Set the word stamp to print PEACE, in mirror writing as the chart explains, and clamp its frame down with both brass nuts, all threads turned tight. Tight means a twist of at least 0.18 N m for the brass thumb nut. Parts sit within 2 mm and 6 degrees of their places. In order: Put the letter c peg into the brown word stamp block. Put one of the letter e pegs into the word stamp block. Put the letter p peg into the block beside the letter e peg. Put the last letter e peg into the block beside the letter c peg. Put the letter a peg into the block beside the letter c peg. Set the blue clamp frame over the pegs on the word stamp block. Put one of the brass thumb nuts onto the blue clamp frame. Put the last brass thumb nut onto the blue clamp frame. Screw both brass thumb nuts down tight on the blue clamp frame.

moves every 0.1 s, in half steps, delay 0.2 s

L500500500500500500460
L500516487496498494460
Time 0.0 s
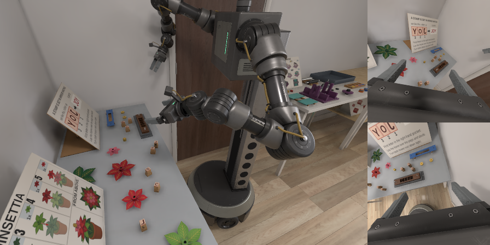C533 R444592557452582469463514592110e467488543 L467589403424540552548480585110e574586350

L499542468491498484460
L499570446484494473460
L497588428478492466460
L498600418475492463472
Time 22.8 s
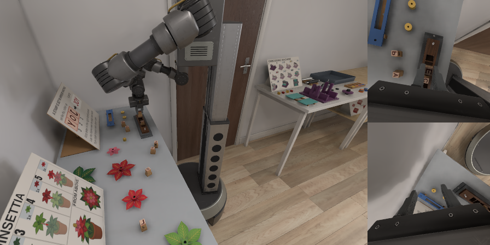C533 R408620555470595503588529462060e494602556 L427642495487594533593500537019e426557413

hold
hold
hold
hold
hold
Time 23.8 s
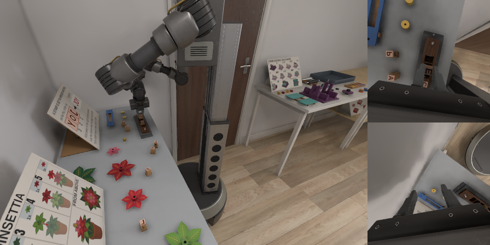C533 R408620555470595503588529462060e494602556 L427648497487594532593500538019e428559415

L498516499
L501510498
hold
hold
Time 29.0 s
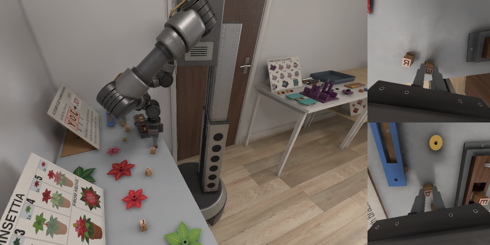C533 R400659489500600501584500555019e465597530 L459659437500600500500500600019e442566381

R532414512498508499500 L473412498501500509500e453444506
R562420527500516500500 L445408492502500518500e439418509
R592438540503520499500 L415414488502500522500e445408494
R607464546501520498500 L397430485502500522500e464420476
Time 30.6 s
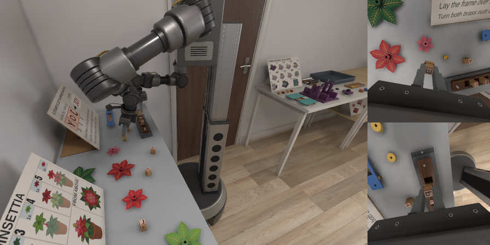C533 R426643500500600500593500538019e490602541 L421636431470595505501495600019e434545369

hold
hold
R497522508
R497544514502500501500
R497546514
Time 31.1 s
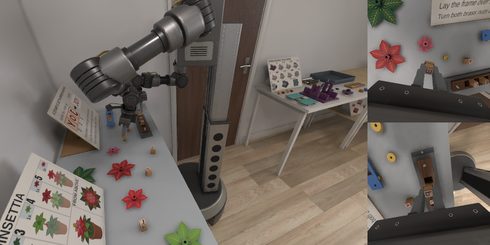C533 R426643500500600500593500538019e490602541 L421636431470595505501495600019e434545369

R500532506
R500522500
R501518498
R500510500
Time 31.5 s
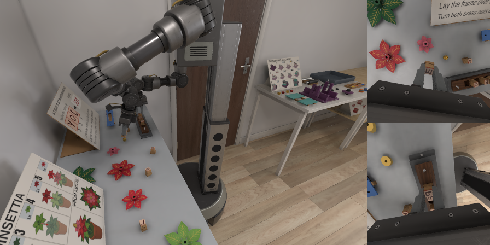C533 R425651502500600501593500538019e491603543 L421636431470595505501495600019e434545369

hold
hold
hold
R500508500
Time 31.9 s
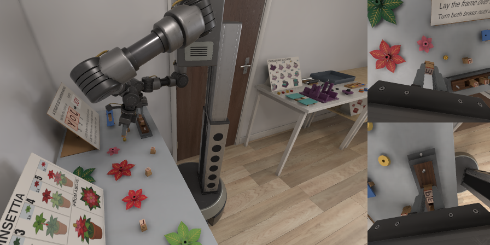C533 R425653502499600501593500538019e491603543 L421636431470595505501495600019e434545369

R500516500500500500513
R500514500
hold
hold
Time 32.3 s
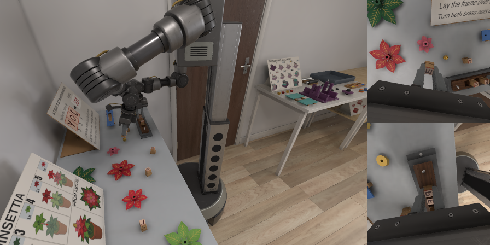C533 R425655502500600501593500538023e491603543 L421636431470595505501495600019e434545369

hold
hold
R493472502499500502500 L505490521506478496500
R480446503499500504500 L510480542512454492500
R444438507495500509500 L515476568518432487500
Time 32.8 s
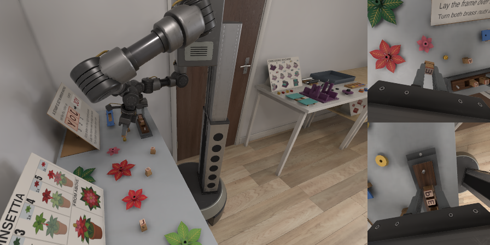C533 R425655502499600501593500538032e491603543 L421636431470595505500494600019e434545369

R407452515493500512528 L519480582521420484500e447484598
R382468518493502514500 L520486591523412483500e441468613
R375484520496502511500 L519492592523408485500e447466615
R375496520 L522500591521408484500e467486607
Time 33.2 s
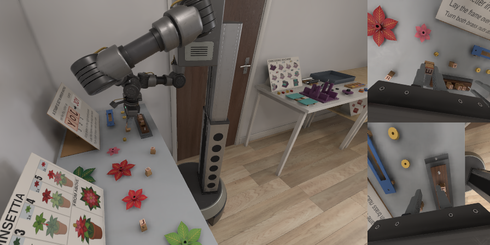C533 R412644504493600497592508538043e486602540 L424631445476597505454484587019e428545382

R377502521502500501500 L522506589517410483500e478494601
R382514520504500495500 L524516586513410481500e488504596
R386524520506500489500 L523524583511410481500e500520585
R406530516505502487500 L522534579508410479500e507522586
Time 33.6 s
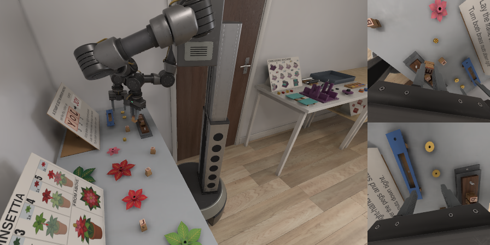C533 R388644508490599496592510537060e469599536 L428632463483598505411483542019e420541404

R433532514504502489500 L519540571503414480500e511526579
R465526508503502492500 L514538554498428482500e516528561
R483514506 L514534537497444486500e519532541
R495504502 L508522518498466493500
